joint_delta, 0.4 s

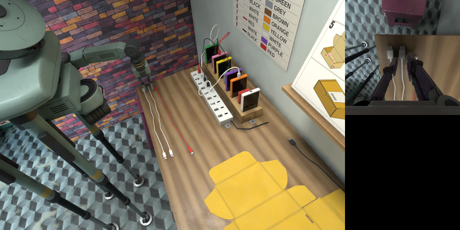R joints -114 96 81 134 79 92 -112, 462 242 30, 0 0 -100, 100 1 0, 24. Torso joints 596. Base. Camera 497 -696 798, 3 66 -75, 94 -28 -20

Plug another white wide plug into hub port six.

R501498505501505498498500 B500500500
